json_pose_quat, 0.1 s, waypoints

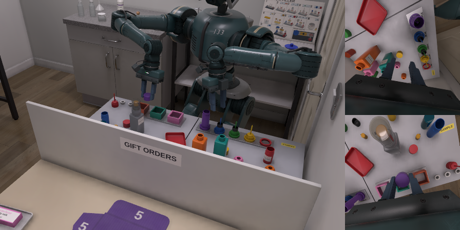R 448 -44 130, 21 4 -98, 24 -97 1, 34. L 359 256 175, 5 20 -98, -97 26 0, 37. Base. Camera 1214 802 795, -61 -56 -56, -69 73 3
{"right": {"position": [0.448, -0.044, 0.130], "rotation": [0.010, -0.987, -0.118, -0.105], "gripper": 0.034}, "left": {"position": [0.359, 0.256, 0.175], "rotation": [0.082, -0.604, 0.790, 0.063], "gripper": 0.037}, "base": [0.000, 0.000, 0.000]}

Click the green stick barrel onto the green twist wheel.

{"right": {"position": [0.421, -0.001, 0.140], "rotation": [0.012, -0.987, -0.125, -0.105], "gripper": 0.024}, "left": {"position": [0.402, 0.283, 0.185], "rotation": [0.074, -0.567, 0.819, 0.052], "gripper": 0.045}}
